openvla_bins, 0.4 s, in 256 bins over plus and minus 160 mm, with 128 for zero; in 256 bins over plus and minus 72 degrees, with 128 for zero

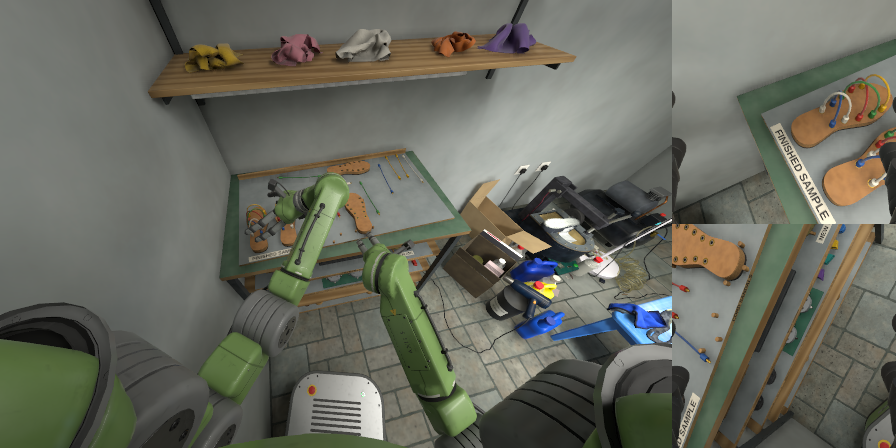R 130 101 670, 14 3 99, 60 79 -11, 126, tips 18 -74 147, 18 74 147, -18 74 147, -18 -74 147. L -211 -25 670, -80 21 56, 23 -76 61, 126, tips 18 74 147, 18 -74 147, -18 -74 147, -18 74 147. Base. Camera 817, 0 -62 -78

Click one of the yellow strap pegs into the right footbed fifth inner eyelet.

117 98 132 140 128 75 255 128 128 128 128 128 128 128 128 128 128 128 128 128 128 128 128 128 128 255 128 128 128 128 128 128 128 128 128 128 128 128 128 128 128
